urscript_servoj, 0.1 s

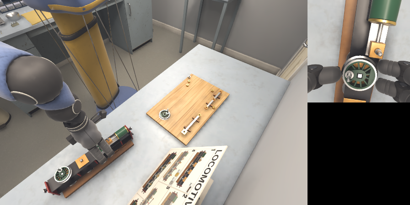R joints 89 86 -112 105 -67 -6 128, 524 -694 81, 1 0 -100, 94 -35 1, 49, tips 0 -36 159, 15 35 162, -15 36 162. Torso joints 919. Camera 818 -808 633, -27 55 -79, 92 39 -3
servoj([1.5573, 1.5069, -1.9620, 1.8262, -1.1691, -0.1078, 2.2254])
rq_move(172)
set_thumb([0.000, -0.036, 0.159])
set_index([0.015, 0.035, 0.162])
set_middle([-0.015, 0.036, 0.162])
set_torso([0.919])

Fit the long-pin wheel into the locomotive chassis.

servoj([1.5610, 1.5109, -1.9564, 1.8315, -1.1785, -0.1074, 2.2275])
set_index([0.015, 0.036, 0.161])
set_middle([-0.015, 0.036, 0.161])
